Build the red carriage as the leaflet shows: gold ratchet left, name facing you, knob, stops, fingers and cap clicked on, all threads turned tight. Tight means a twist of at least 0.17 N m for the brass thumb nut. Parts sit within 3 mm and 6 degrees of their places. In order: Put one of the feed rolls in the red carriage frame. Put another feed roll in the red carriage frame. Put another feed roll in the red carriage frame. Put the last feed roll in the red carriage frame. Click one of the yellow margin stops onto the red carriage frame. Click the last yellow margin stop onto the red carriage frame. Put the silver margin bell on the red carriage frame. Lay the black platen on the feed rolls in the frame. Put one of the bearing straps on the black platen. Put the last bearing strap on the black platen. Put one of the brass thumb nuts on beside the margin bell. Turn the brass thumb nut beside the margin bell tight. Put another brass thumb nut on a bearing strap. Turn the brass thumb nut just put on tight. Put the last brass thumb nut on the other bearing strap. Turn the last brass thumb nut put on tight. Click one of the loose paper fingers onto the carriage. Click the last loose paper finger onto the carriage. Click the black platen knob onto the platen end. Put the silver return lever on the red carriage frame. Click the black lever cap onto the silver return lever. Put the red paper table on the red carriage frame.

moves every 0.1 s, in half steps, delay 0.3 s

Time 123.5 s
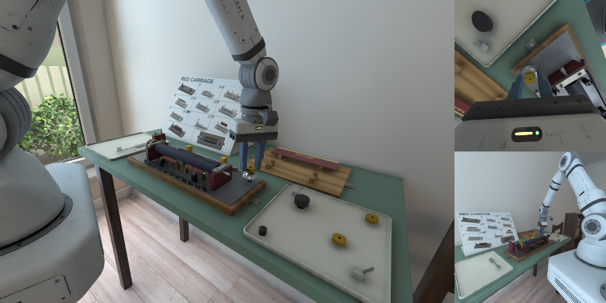C522 R520563379499600500414500449031e468434346

R501500498500386500500
R498500499500386500500
R498500499500386500500
R500500500500388500500
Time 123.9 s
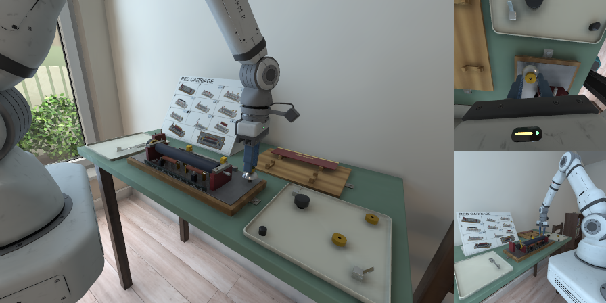C522 R520562379499600500475500403031e468434346

R501500498500388500500
R500500500500386500500
R500500500500386500500
R500500500500386500500
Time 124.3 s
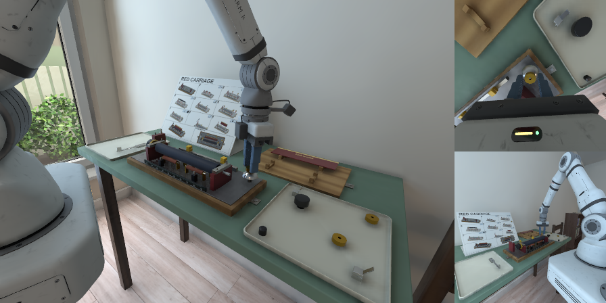C522 R520563379499600500550500414031e468434346

R500500500500388500500
R500500500500388500500
R500498500500386500500
R500498500500386500500
